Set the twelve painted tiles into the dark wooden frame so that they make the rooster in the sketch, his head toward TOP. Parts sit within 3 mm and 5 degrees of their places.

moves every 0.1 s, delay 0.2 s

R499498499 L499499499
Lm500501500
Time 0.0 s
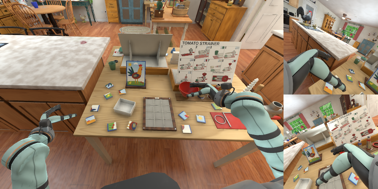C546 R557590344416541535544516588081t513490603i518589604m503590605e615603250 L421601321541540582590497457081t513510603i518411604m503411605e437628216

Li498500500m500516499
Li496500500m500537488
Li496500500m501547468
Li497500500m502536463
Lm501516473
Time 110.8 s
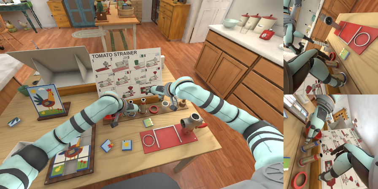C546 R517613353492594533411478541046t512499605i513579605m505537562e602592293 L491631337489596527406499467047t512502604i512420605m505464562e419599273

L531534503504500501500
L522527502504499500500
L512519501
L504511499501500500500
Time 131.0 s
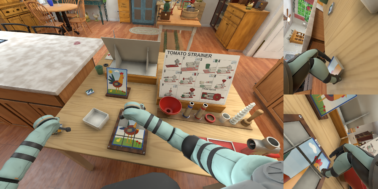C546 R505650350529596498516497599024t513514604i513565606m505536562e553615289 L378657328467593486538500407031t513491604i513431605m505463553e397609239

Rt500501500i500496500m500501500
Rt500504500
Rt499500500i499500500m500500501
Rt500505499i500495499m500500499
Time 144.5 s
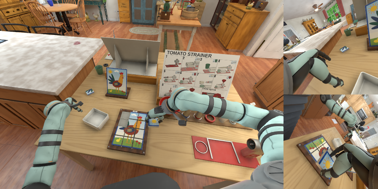C546 R517625323500600508400500503031t513509604i513569605m505538553e608581296 L404637355516593534569514429046t513501604i513421605m505464562e420617251

L485498502498489496500
L493499500499495499500
hold
hold
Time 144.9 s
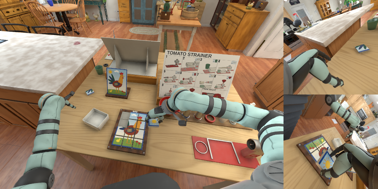C546 R517626323500600508400500503031t513509604i513569605m505538553e608581296 L392637358518592533587501451046t513501604i513421605m505464562e420612259

hold
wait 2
L501498499
hold
hold
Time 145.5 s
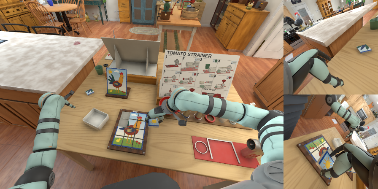C546 R517626323500600508400500503031t513509604i513569605m505538553e608581296 L392637358517593533588501452046t513501604i513421605m505464562e420612260

L500499499
B501504496
B505513485
B511526471
B516537459
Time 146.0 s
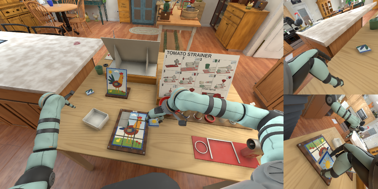C546 R516626323500600508400500503031t513509604i513569605m505538553e607581296 L392637358517593533588501452046t513501604i513421605m505464562e420612260

B520546449
B523552442
B525555439
R502499499500501500500 B524554439
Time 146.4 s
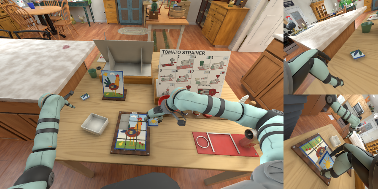C546 R515626324500600508400500503031t513509604i513569605m505538553e606581297 L391637358517593533588501452046t513501604i513421605m505464562e419611260

B522550443
B519544452
B515534463
B509522476
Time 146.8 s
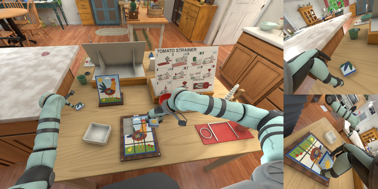C546 R517626323501600508400500504031t513509604i513569605m505538553e609581296 L392637358518593533588500452046t513501604i513421605m505464562e421611260

B503509489
hold
hold
hold
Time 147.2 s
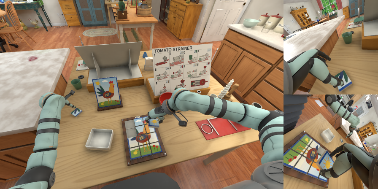C546 R518626323501600508400501504031t513509604i513569605m505538553e611581295 L393638358518593533588500452046t513501604i513421605m505464562e423612259

hold
hold
hold
hold
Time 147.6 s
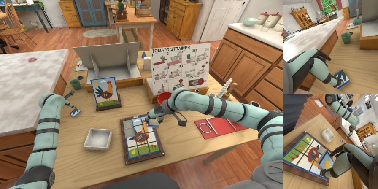C546 R516626323500600508400500503031t513509604i513569605m505538553e607581296 L392637358517593533588501452046t513501604i513421605m505464562e420612260

hold
hold
R496501501500504499500 L500506499
R490504503500510499500 L500515499
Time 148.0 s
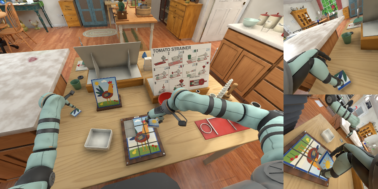C546 R517626323500600508400500504031t513509604i513569605m505538553e608581296 L392637358517593533588501452046t513501604i513421605m505464562e420612260

R482508506501517498500 L501523499
R476511508501525496500 L501526499
R470515511502531495500 L501523499500500499500
R466517513504535495500e449536508 L501517499
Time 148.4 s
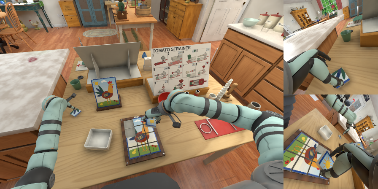C546 R512628325503600508402502518031t513509604i513569605m505538553e604585297 L392643358517593533588501452046t513501604i513421605m505464562e420612259

R464518513506538495500e440538503 L501508499
R463518513507538494500 L500501499
R464518512508536494500
R466518511509534495500
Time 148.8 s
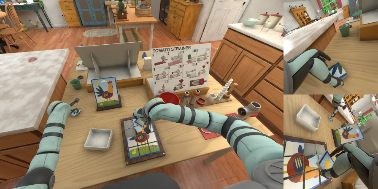C546 R499636331515599507424507564031t513509604i513569605m505538553e583599300 L393652358518593533588500452046t513501604i513421605m505464562e421613258

R473517509508528496500
R480515506507521497500
R488511503505512498500
R495507501503506499500
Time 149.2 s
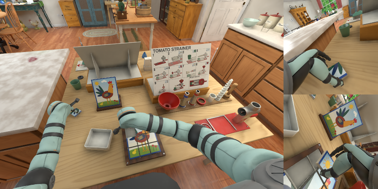C546 R486645336526596506464504593031t513509604i513569605m505538553e556609297 L393652358518593533588500452046t513501604i513421605m505464562e421613259

hold
hold
hold
R501499499
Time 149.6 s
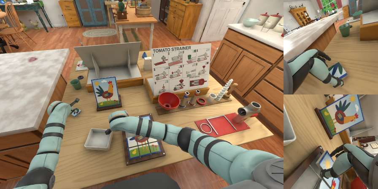C546 R482649337529595507476500597031t513509604i513569605m505538553e548610295 L393652358518593533588500452046t513501604i513421605m505464562e421613259

hold
R502499499
hold
hold
hold
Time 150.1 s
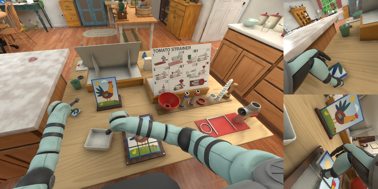C546 R482649337529595507476500597031t513509604i513569605m505538553e548610295 L393652358518593533588500452046t513501604i513421605m505464562e421613259

R501500499 L501500499
R501501499 L501502499
R501503499501500500500 L501505499
R501506499501500501500 L501507499t500497500i500503500
R501507499501499501500 L501508500t500492500i500509500
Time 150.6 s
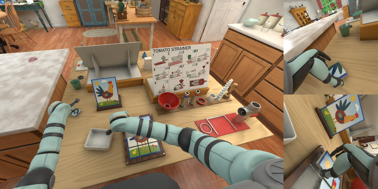C546 R482650337529595507476500597031t513509604i513569605m505538553e549610294 L393652358518593533588500452046t513501604i513421605m505464562e421613259

R501506499 L501508499t500488500i500512500
R501505499 L501505499t500492500i500506500
R501503499 L501502499i500504500m500500499
R501501499 L501500499t500494500i500507500m500500498
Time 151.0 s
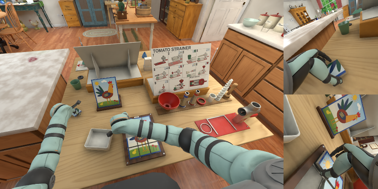C546 R482653337528595509475498597031t513509604i513569605m505538553e549610294 L393657358518593533588500452036t513494605i513429605m505464562e421612259

R501501500 Lt500491499i501510499m500500497
Lm500500497
Lt500489499i501512499m500500497
Lm500500497
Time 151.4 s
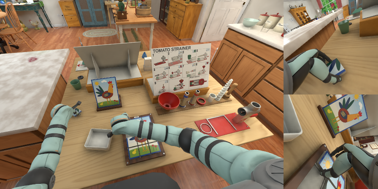C546 R482655338528596509475498597031t513509604i513569605m505538553e549610294 L393658358518593533588500452032t513491605i513431605m505464561e421612259

R501499499
Rt500508499i500491499 Lm500500497
Rt500503500i500497500 L501496499
Rt500499500i500501500 L502491499500501501500
Rt500499500 L508484497500505502500m500500498
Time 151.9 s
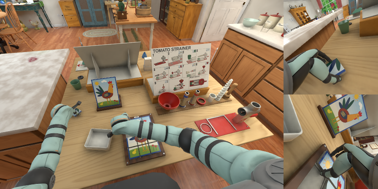C546 R483655338528596509475498597031t513509604i513569605m505538553e549610294 L393658358518593533588500452031t513491604i513431605m505463556e421612259

Rt500499500i500502500 L516478494499510504500
Rt500498500i500503500 L526472491498518506500
Rt500495500i500506500m500500501 L535469488497525508500t501488499m500499499e494506485
R501496500t500496500i500506500m500499505 L543470485496531508500
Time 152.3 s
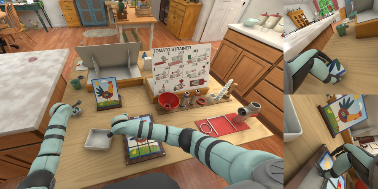C546 R483655337528596509475498597034t513507604i513570605m505538553e549610294 L397652357518593531584502445031t512491604i513431605m505463554e422614256

R501492499t500498500m500500505e501497504 L547474483495535508500
R505484498501499501500t500495500i500505500m500500505 L549481482495537507500
R510476498501497502500m500500505 L550487483495537506500
R518468496501495502500 L550492483495537504500
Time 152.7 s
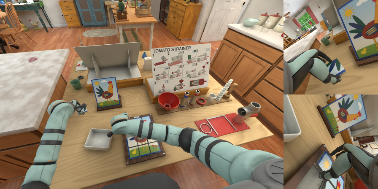C546 R483653338528596509476498597041t513503604i513576605m505537557e550610295 L414640351516597518552507415032t512491604i513431605m505462553e419617250

R525462494501493503500t500499500e532498503 L550496482494538502500
R531457494501491504500m500500501e539494504 L550498482494538501500
R534456493501489504500m500500501e543492503 L549498483494538499500
R536456492502489504500e544489503 L549500483493537497500
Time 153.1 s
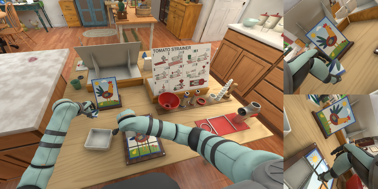C546 R489640336523596513468495595047t513499604i513580605m505537561e560610296 L435637343514599502498502400032t513491604i513431605m505462553e416616249

R537458492503489504500e546485501 L549501483493537496500
R539464492503488504500e553479497 L549504483493537495500
R543472491503487505500 L549507483493537493500
R549482490504485505500 L548512483493536492500
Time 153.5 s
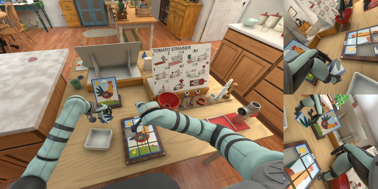C546 R504622333514597519453489588047t513499604i513580605m505537562e579605296 L457638335513598485445494417032t513491604i513431605m505462553e417613256

R552490489505484505500 L546515483494533491500e520488525
R549495489506485505500 L538516486495527492500e514485524
R541498490506486504500 L526514490496520494500e515488519
R528499493504489502500 L514511494497511496500e514494511
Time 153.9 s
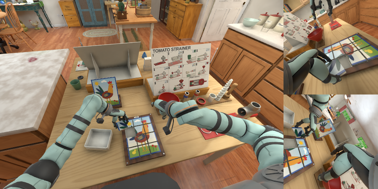C546 R524614330501596527437480575047t513499604i513580605m505537562e610591286 L477644327511595469410496457032t513491604i513431605m505462553e424609265

R517499496503494501500 L506507497499505497500
R507499498
R502499499500499500500 L499499499500500500500
R500498499
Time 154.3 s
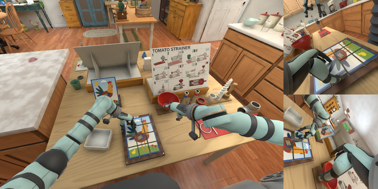C546 R537613328492594533427472562047t513499604i513580605m505537562e626574272 L485649325510592463403501476032t513491604i513431605m505462553e429606271

hold
L500499499
L499500498501500498500
L498502498501500496500
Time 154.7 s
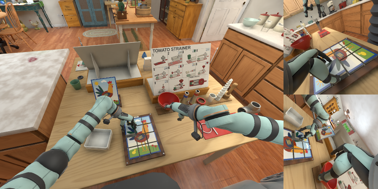C546 R538613327492594533426472562047t513499604i513580605m505537562e627572271 L485649325510592463403501476032t513491604i513431605m505462553e429606271

L498504498502500494500
L498506497502499493500
L498506498501499495500
L499506498501500497500
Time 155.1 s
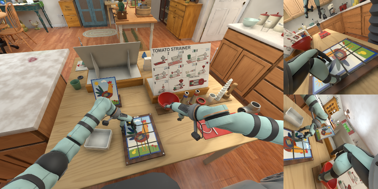C546 R538613327492594533426472562047t513499604i513580605m505537562e627572271 L485651324515592465403507477032t513491604i513431605m505462553e429607269

L500504498
hold
hold
L499498499
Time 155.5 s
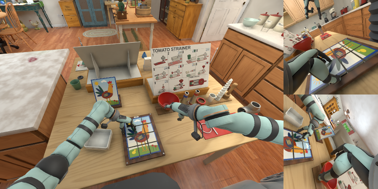C546 R538613327492594533426472562047t513499604i513580605m505537562e627572271 L485653324520592466404512476032t513491604i513431605m505462553e430608268

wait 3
L500499499t501493500i501507500
Lt500499500i500501500
Lt500501500i500499500
Lt500502500i500499500
Lt500502500i500498500
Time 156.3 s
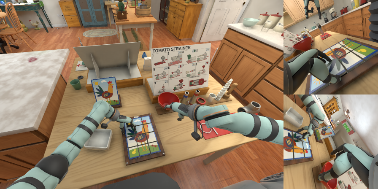C546 R538613327492594533426472562047t513499604i513580605m505537562e627572271 L485653324520592466404512476033t513492604i513430605m505462553e430608268

Lt500503500i500498500
Lt500504500i500498500
hold
Lt499507500i500496500m500500501
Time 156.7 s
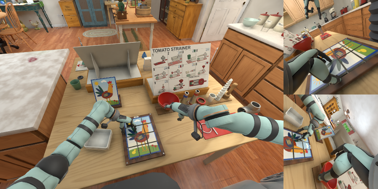C546 R538613327492594533426472562047t513499604i513580605m505537562e627572271 L485653324520592466404512476036t513493604i513428605m505462553e430608268

L499498498t499508500i500496500m500501505
Lt499508500m500500505
Lt499505499m500500505
Li500499500m500500505
Lt500498500
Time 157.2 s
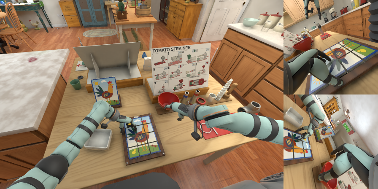C546 R538613327492594533426472562047t513499604i513580605m505537562e627572271 L485653324520592466404512476046t513501605i513424605m505463557e430609268

Lt500497500m500500503
L499497499
L499495499t500497501m500500501
L500493499
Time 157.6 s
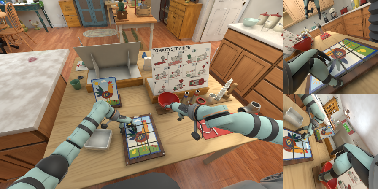C546 R538613327492594533426472562047t513499604i513580605m505537562e627572271 L485653324520592466404512476045t513501604i513423606m505463562e430609268

L500492499t500499500
L499493499
hold
hold
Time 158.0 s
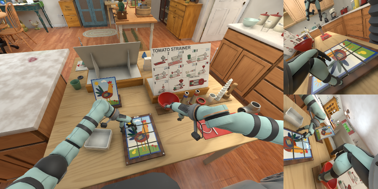C546 R538613327492594533426472562047t513499604i513580605m505537562e627572271 L485651324520592466404512476043t512498605i513423606m505463562e429608268

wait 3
L500499500
L500500501
L500503500
L499505499
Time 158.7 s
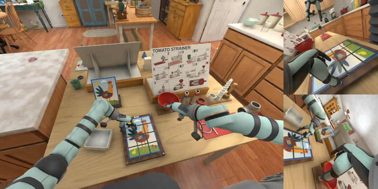C546 R538613327492594533426472562047t513499604i513580605m505537562e627572271 L485650324520592466404512476043t513499604i513423606m505463562e429608268

L498504499
L498501499
L497499498
L496499498
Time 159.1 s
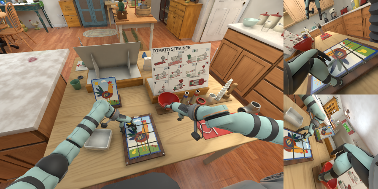C546 R538613327492594533426472562047t513499604i513580605m505537562e627572271 L485653325520592466404512476043t513499604i513423606m505463562e430608268

L496499498
L496498498
L497494498
L499490499
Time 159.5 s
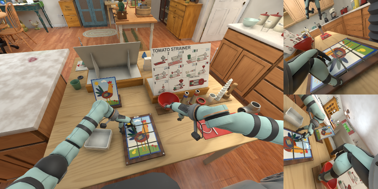C546 R538613327492594533426472562047t513499604i513580605m505537562e627572271 L484653324520592466404512476043t513499604i513423606m505463562e429608268

L500489499
L500490499t500502500i500498500
L500493499i500497500
L500496499t500502500i500498500
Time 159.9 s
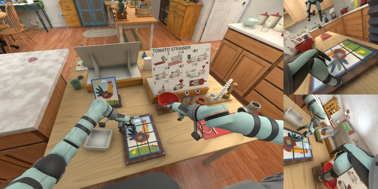C546 R538613327492594533426472562047t513499604i513580605m505537562e627572271 L483650324520592466404512476043t513499604i513423606m505463562e427608268

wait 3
Lt500498500i500502500
Lt500496500
Lt500492501i500506501m500500498
Lt500499500i500499500m500501500
L500499499t500496500i500504500m500500499
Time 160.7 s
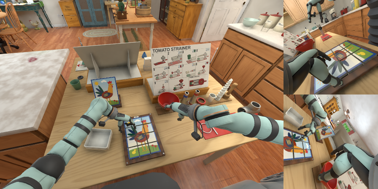C546 R538613327492594533426472562047t513499604i513580605m505537562e627572271 L483648324520592466404512476044t513499604i513422606m505463562e427608268

L502501499499500504500t500503499i500499499m500500501
L504503500498500508500t500499500i500501500
L505505500498500508500t500503500i500498500
L504506500499500505500i500499500
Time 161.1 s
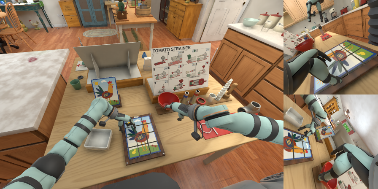C546 R538613327492594533426472562047t513499604i513580605m505537562e627572271 L484649324518592465403510476038t513495604i513425606m505463562e428607268

L501506499500500503500
L499504499
L497501498
L496499498
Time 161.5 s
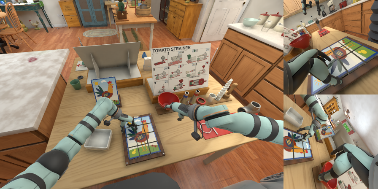C546 R538613327492594533426472562047t513499604i513580605m505537562e627572271 L485652324510592463403501476042t512498605i513424606m505463562e430606270

L496499498
L496499498
L496499498
L497498498
